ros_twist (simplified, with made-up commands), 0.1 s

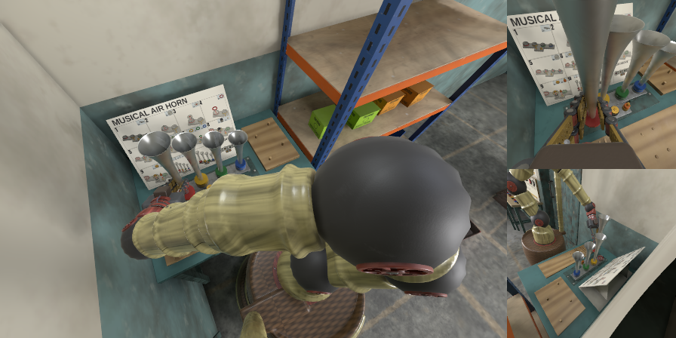R 408 268 175, 73 -22 -65, -28 -96 2, 20. Camera 35 169 783, 47 -20 -86, -39 -92 0

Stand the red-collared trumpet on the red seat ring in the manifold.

twist: {linear: {x: 0.118, y: 0.057, z: -0.028}, angular: {x: -0.01, y: -0.07, z: 0.17}}
gripper: {position: 0.011}
